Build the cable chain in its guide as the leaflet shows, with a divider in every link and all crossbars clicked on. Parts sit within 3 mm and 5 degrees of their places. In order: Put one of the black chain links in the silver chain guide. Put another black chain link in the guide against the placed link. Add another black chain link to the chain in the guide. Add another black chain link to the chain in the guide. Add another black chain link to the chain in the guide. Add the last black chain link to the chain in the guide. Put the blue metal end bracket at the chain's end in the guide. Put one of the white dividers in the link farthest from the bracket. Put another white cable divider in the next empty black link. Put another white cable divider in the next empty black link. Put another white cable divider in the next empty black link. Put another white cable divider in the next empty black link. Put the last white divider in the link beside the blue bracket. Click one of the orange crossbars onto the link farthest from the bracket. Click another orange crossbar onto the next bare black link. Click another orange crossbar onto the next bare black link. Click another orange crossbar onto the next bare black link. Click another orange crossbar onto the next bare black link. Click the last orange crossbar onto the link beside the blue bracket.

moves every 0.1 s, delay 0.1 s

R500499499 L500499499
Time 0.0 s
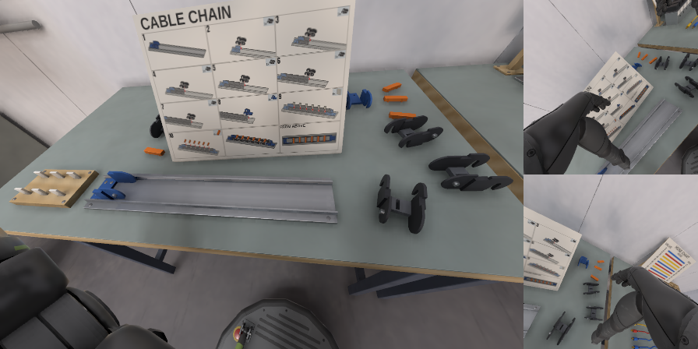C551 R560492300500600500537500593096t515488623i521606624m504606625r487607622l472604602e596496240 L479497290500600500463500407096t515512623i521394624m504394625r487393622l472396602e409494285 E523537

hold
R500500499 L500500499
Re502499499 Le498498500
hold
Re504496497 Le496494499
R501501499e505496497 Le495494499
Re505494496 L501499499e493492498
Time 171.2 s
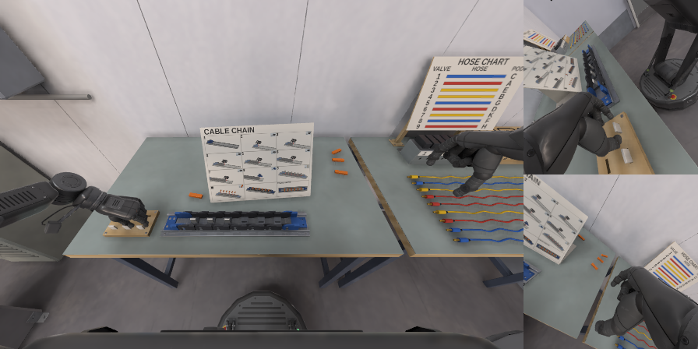C548 R602572316500600500499500600050t515503624i515591625m507544574r490540566l478539559e640561234 L392646320500600501400500496020t515478624i516429625m506457574r490460566l479461560e368558257 E500548

L500503501
hold
L501500500
hold
hold
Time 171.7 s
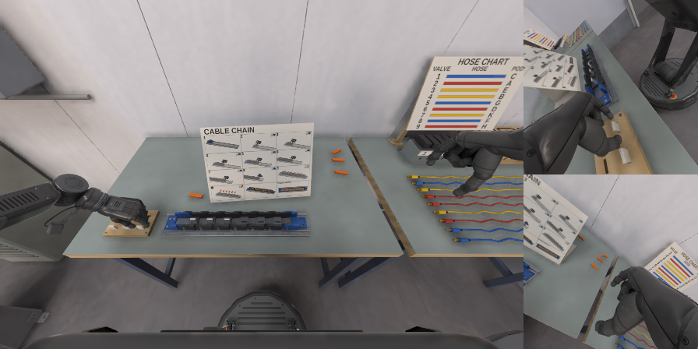C548 R602572316500600500499500600050t515503624i515591625m507544574r490540566l478539559e640561234 L392647320500600501400500496020t515478624i516429625m506457574r490460566l479461560e368559257 E500548

hold
Lt500496500i499504500
L499499500
L499499500499501500500i500505500
Lt500497500i500505500
Lt500497500i500505500
Lt500497500i500505500
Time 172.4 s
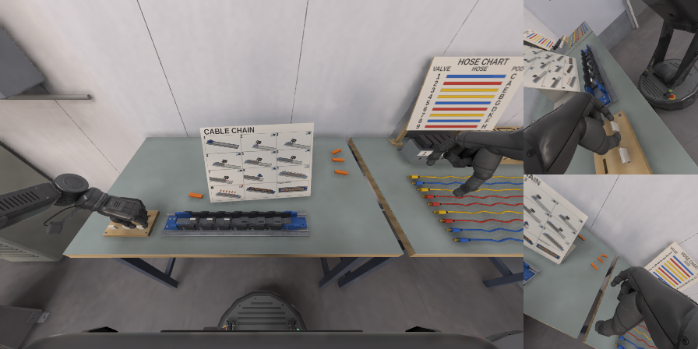C548 R602572316500600500499500600050t515503624i515591625m507544574r490540566l478539559e640561234 L392647320500600500400500497013t515473624i515435625m506457574r490460566l479461560e368559258 E500548

Lt500497500i501505500
Lt500497500i501505500
Lt500499501i500501500
Lt500496499i500506498m500500499r500500499l500500499
Lt501491497i502511496m500500497r500500497l500500497
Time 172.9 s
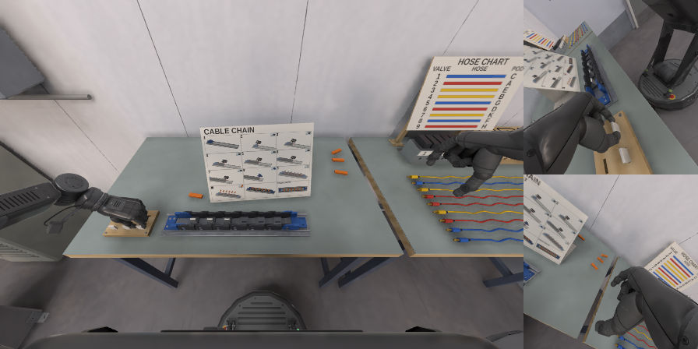C548 R602572316500600500499500600050t515503624i515591625m507544574r490540566l478539559e640561234 L392647320500600500400500497009t515471625i516438626m506457574r490460566l479461560e368559258 E500548

Lt501486496i502515495l501500497
L500497500t501486496m500500497r500500497
L500493500t501486496m500500497r500500497l501499497
L500488500m500500497
L500485500m500500497r500500497
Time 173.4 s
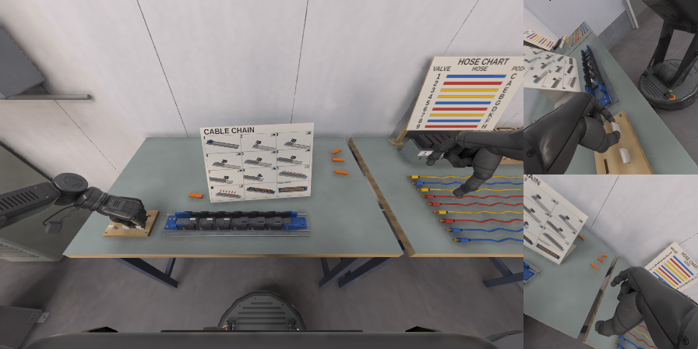C548 R602572316500600500499500600050t515503624i515591625m507544574r490540566l478539559e640561234 L392646320500600500400500497007t515470624i516440625m506456571r490460562l479461556e368559257 E500548

L500484500m500500497r500500497l500500498
L500485500
L501484500m500500497r500499497l500500498
L500483500
L500486501m500500497l500499498
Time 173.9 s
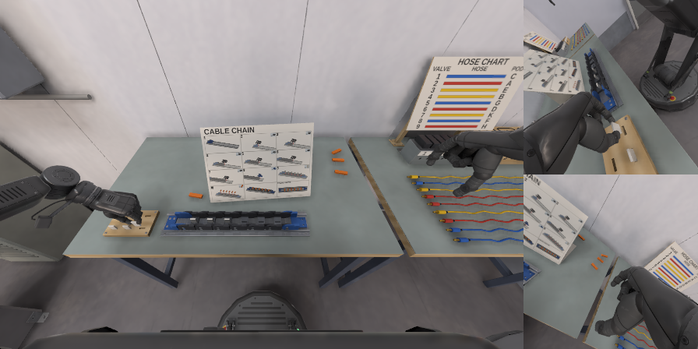C548 R602572316500600500499500600050t515503624i515591625m507544574r490540566l478539559e640561234 L392637320500600500400500497007t515470624i516440625m506456566r491460558l479460553e367556253 E500548

L500490501
Lm500499498r499499499
hold
hold
L509499501r500498499l500499500
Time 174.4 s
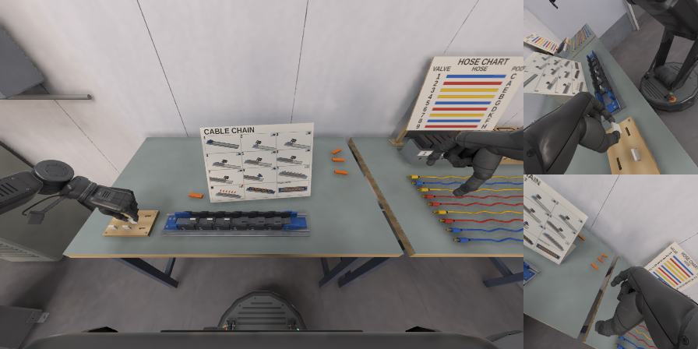C548 R602572316500600500499500600050t515503624i515591625m507544574r490540566l478539559e640561234 L392634320500600500400500497007t515470624i516440625m506455563r490459556l478459551e367556253 E500548

L518498502499500501500e500495504
L529496503498500502500
L538495504497500502500
L549495505496500502500
L557494506495500503500
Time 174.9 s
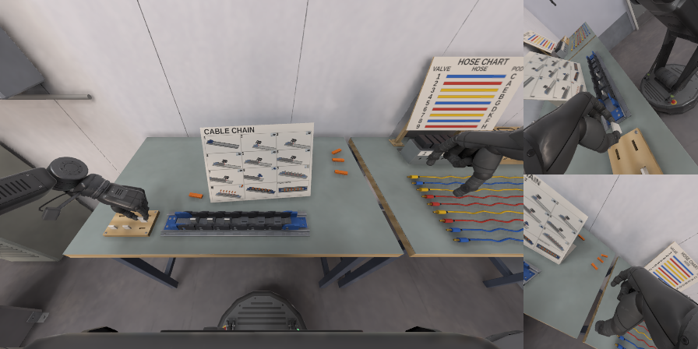C548 R602572316500600500499500600050t515503624i515591625m507544574r490540566l478539559e640561234 L405633321497600497400497497007t515470624i516440625m506455563r490457556l478458551e368554258 E500548

L561494506494500504500
L561494506494501504500e516495539
L561494507494501504500
L559493507493500504500
L561493506493500504500
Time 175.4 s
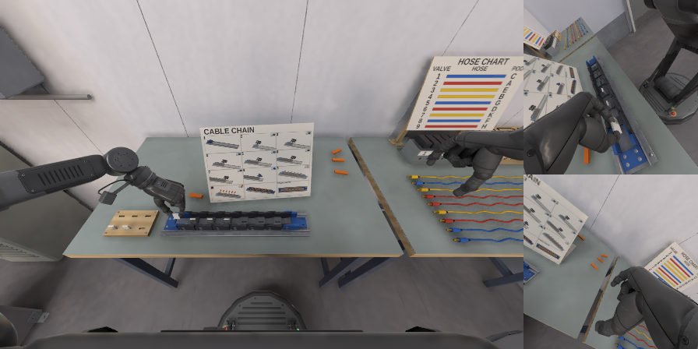C548 R602572316500600500499500600050t515503624i515591625m507544574r490540566l478539559e640561234 L436630324490598486401490498007t515470624i516440625m506455563r490457556l478458551e377553278 E500548

L559494505493500504500e534495545
L560495506494500504500e539494544
L559496506494500504500e543496542
L556499505494501503500e544500537
L551502504495501502500e543501531
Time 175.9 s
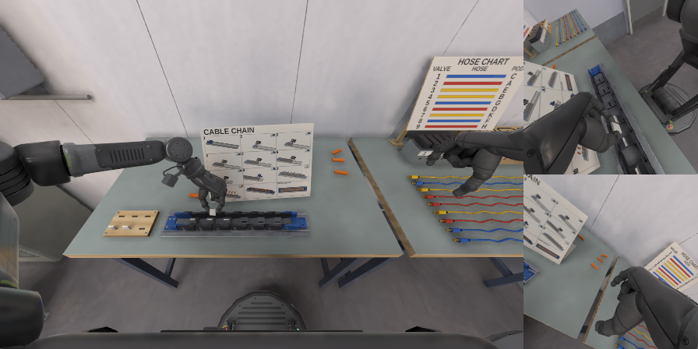C548 R602572316500600500499500600050t515503624i515591625m507544574r490540566l478539559e639561233 L464628327483595475402482500007t515470624i516440625m506455563r490457556l478458551e392551296 E500548

L543506503497500502500e537504523
L534509502498500501500
L522512502499500501500
L511513501
L504509500
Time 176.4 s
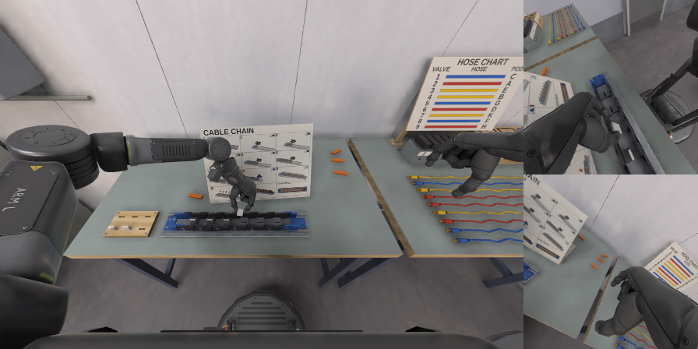C548 R602573316500600500499500600050t515503624i515591625m507544574r490540566l478539559e639561233 L485633329479593469402478503007t515470624i516440625m506455563r490457556l478458551e411555309 E500548

L500506499
L499503499
hold
L499500500
hold
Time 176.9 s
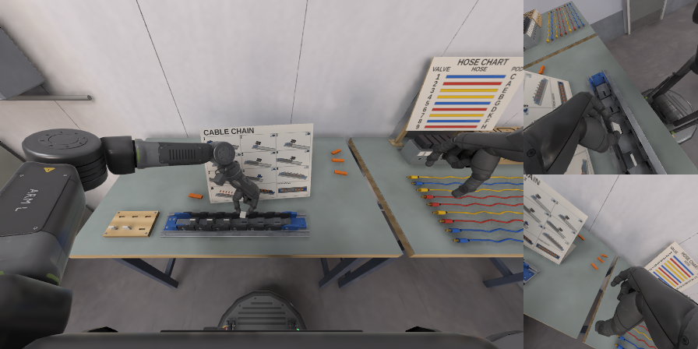C548 R602573316500600500499500600050t515503624i515591625m507544574r490540566l478539559e639561233 L486635329479593469402479502007t515470624i516440625m506455563r490457556l478458551e412557309 E500548

hold
hold
L499499499
hold
L498499498
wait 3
L499505498501500499500
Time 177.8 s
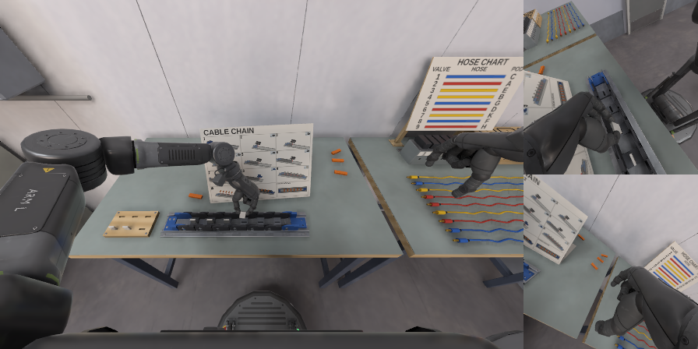C548 R602573316500600500499500600050t515503624i515591625m507544574r490540566l478539559e639561233 L485635329479593469402479502007t515470624i516440625m506455563r490457556l478458551e411557309 E500548

L498512498503500498500
L498516498503500498500
L498515498
L499513499e503505501
L499509499
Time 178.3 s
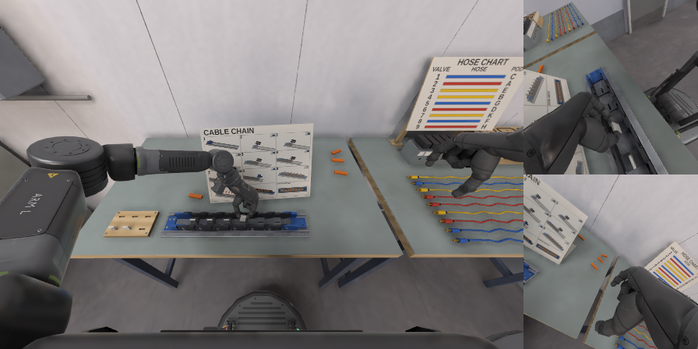C548 R602572316500600500499500600050t515503624i515591625m507544574r490540566l478539559e639561233 L485642328481594472402481502007t515470624i516440625m506455563r490457556l478458551e411561308 E500548

L500505500
L500503501
L500502501
L501501501
L501501501502500500500
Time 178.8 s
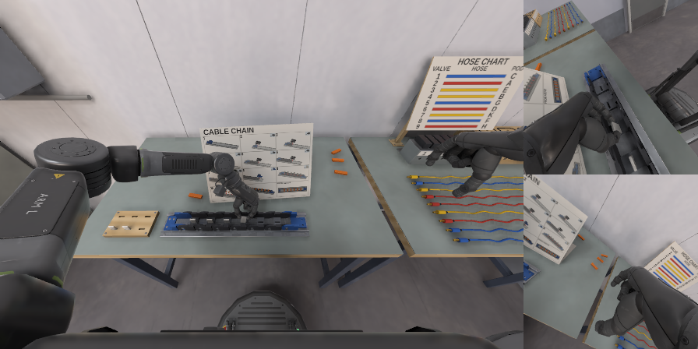C548 R602572316500600500499500600050t515503624i515591625m507544574r490540566l478539559e639561233 L486644329481594472402481502007t515470624i516440625m506455563r490457556l478458551e412561308 E500548

L501501499505500500500
L500501496511500499500
L499500493516500497500
L496500491518499492500e478487490
L494501491516499488500
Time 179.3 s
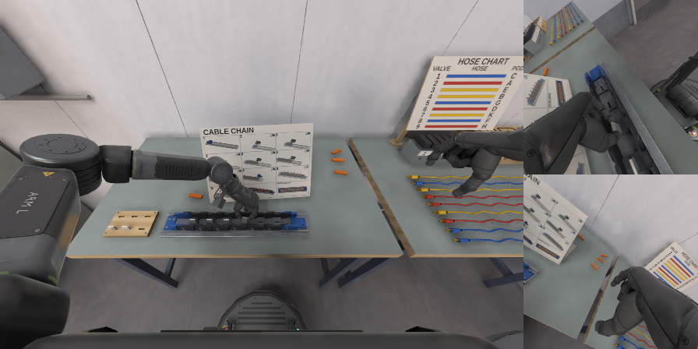C548 R602572316500600500499500600050t515503624i515591625m507544574r490540566l478539559e639561233 L486645328485599492401485498007t515470624i516440625m506455563r490457556l478458551e407557306 E500548

L494502493510499488500
L495502497504500491500
L497501500
hold
L499500500
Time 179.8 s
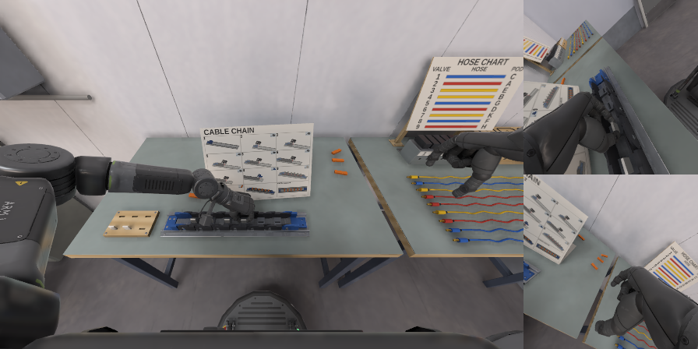C548 R602572316500600500499500600050t515503624i515591625m507544574r490540566l478539559e639561233 L485646327498600501400498496007t515470624i516440625m506455563r490457556l478458551e400560302 E500548

hold
hold
hold
hold
L499500500
